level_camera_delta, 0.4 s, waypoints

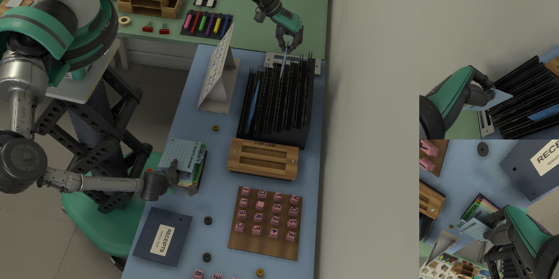R -101 1090 745, 18 22 96, -5 98 -22, 6, tips 14 37 125, 24 58 126, 6 58 126, -10 42 56, -22 41 51. L 248 917 1079, 4 100 -1, -98 4 20, 0, tips 15 -39 124, 24 -52 125, 6 -54 125, -9 -40 58, -21 -41 53. Base. Camera 1184, 0 79 61, 100 0 0

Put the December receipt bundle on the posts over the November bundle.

R512472478501498487515t501492499i500507499m500507499r500499508l500498505 L457468436504499520500t501488496i498506498m499504498r499499499l500499498 B500500500
